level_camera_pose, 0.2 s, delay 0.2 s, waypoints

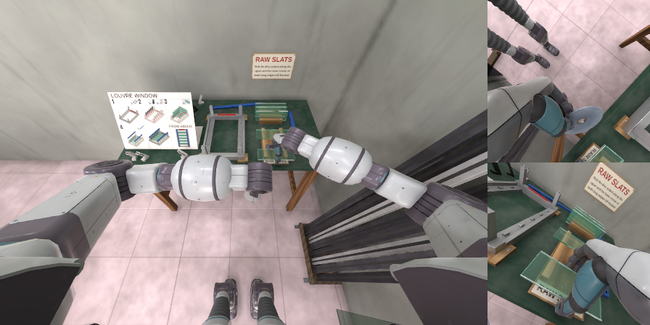R 177 690 554, 0 100 -1, 1 1 100, 79, tips 22 6 154, 34 106 155, 9 106 155. L 59 647 361, 25 58 78, 18 -82 55, 0, tips 21 -49 152, 32 -66 154, 9 -67 154. Base. Head 0 54. Camera 725, 0 81 58, 100 0 0
R544673388500600499501501600079t500500500i500500500m500500500 L515662340525558578518418555000t500500500i500500500m500500500 B500500500 E500500

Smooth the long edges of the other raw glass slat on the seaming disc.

R544673388500600500501500600073i500491500m500496500 Lt507481493i498512495m499510495
